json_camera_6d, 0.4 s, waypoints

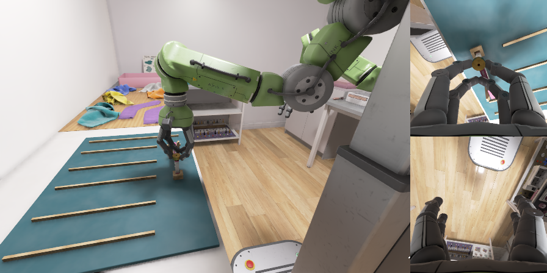R 381 -106 769, -2 90 44, -89 18 -42, 126, tips 18 -74 147, 18 74 147, -18 74 147, -18 -74 147. L -81 48 555, -2 90 43, -99 -9 14, 17, tips 19 16 146, 18 -17 146, -18 -5 146, -18 6 145. Base. Camera 370, 2 -90 -44
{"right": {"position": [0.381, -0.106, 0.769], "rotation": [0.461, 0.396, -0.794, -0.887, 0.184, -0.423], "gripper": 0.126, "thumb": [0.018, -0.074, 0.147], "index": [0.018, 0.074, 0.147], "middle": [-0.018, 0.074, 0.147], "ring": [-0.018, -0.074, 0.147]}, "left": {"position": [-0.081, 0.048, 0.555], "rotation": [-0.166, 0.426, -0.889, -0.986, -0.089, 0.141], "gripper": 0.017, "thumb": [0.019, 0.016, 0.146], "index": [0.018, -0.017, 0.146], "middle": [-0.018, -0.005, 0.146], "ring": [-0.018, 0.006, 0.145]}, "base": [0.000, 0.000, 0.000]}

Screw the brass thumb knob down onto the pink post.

{"right": {"position": [0.381, -0.106, 0.769], "rotation": [0.461, 0.395, -0.795, -0.887, 0.184, -0.423], "gripper": 0.126, "thumb": [0.018, -0.074, 0.147], "index": [0.018, 0.074, 0.147], "middle": [-0.018, 0.074, 0.147], "ring": [-0.018, -0.074, 0.147]}, "left": {"position": [-0.068, 0.052, 0.548], "rotation": [-0.859, 0.205, -0.469, -0.511, -0.385, 0.768], "gripper": 0.002, "thumb": [0.018, 0.001, 0.140], "index": [0.018, 0.006, 0.136], "middle": [-0.018, 0.016, 0.134], "ring": [-0.018, -0.014, 0.134]}, "base": [0.000, 0.000, -0.001]}
